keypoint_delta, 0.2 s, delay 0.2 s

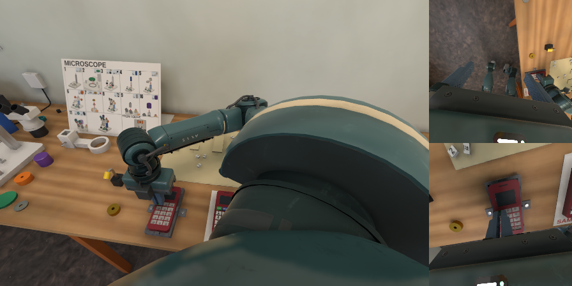R -157 457 256, 0 100 0, 99 0 -12, 5. L -423 167 78, 0 100 0, 55 0 84, 110. Base. Head -57 43. Camera 1287, 0 68 73, 100 0 0

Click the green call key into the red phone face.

R500512500496500501504500500 B500500500 E500500
